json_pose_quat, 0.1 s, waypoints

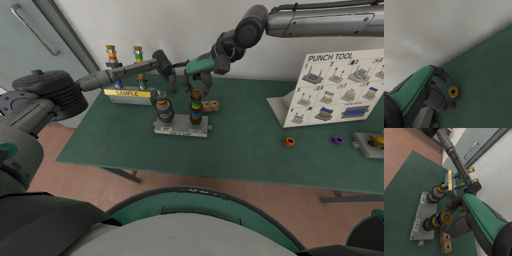R 424 41 218, -1 0 -100, 32 95 0, 28, tips 13 25 124, 23 68 125, 6 67 125, -10 40 60, -21 39 54. L 653 195 44, 0 0 -100, -98 -21 0, 50, tips 15 -14 124, 24 -79 125, 6 -79 125, -10 -40 66, -21 -39 59. Base. Head 8 55. Camera 100 10 523, 52 8 -85, 14 -99 -1
{"right": {"position": [0.424, 0.041, 0.218], "rotation": [0.003, -0.162, -0.987, 0.001], "gripper": 0.028, "thumb": [0.013, 0.025, 0.124], "index": [0.023, 0.068, 0.125], "middle": [0.006, 0.067, 0.125], "ring": [-0.010, 0.040, 0.060], "little": [-0.021, 0.039, 0.054]}, "left": {"position": [0.653, 0.195, 0.044], "rotation": [0.000, -0.778, 0.628, 0.001], "gripper": 0.050, "thumb": [0.015, -0.014, 0.124], "index": [0.024, -0.079, 0.125], "middle": [0.006, -0.079, 0.125], "ring": [-0.010, -0.040, 0.066], "little": [-0.021, -0.039, 0.059]}, "base": [0.000, 0.000, 0.000], "head": [0.136, 0.955]}

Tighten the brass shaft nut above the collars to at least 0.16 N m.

{"right": {"position": [0.422, 0.042, 0.218], "rotation": [0.000, -0.332, -0.943, 0.001], "gripper": 0.013, "thumb": [0.017, 0.046, 0.118], "index": [0.022, 0.057, 0.122], "middle": [0.005, 0.058, 0.121], "ring": [-0.010, 0.041, 0.058], "little": [-0.021, 0.040, 0.053]}, "left": {"rotation": [0.001, -0.773, 0.634, 0.000], "thumb": [0.015, -0.014, 0.125], "middle": [0.006, -0.080, 0.125], "little": [-0.021, -0.039, 0.060]}, "base": [0.000, 0.001, 0.000], "head": [0.137, 0.952]}
